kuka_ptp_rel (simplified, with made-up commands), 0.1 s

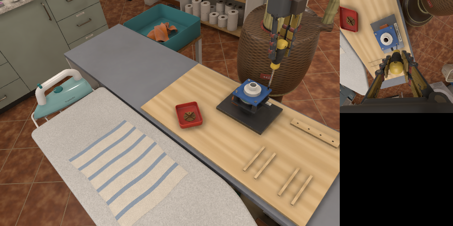R joints -1 -7 25 100 4 60 -53, 509 26 286, 4 6 -100, -79 62 0, 31. Torso joints 243. Camera 1192 33 747, -56 -35 -75, -41 90 -12

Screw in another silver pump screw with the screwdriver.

PTP_REL {A1 -0.40, A2 -0.60, A3 0.09, A4 0.55, A5 -0.83, A6 -0.81, A7 8.83}
GRIP(21.7)
